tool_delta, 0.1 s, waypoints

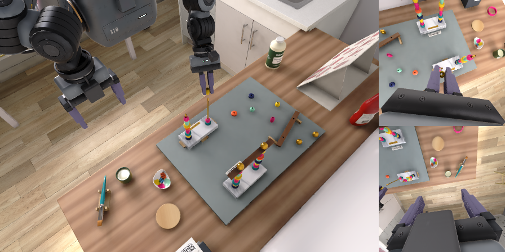R -234 462 350, 0 100 0, -77 0 -64, 94. L 25 667 573, 8 87 -49, -99 0 -16, 15. Base. Camera 894, -5 84 54, 100 6 0

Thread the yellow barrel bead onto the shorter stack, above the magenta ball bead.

L509501506500500499498 B500500500
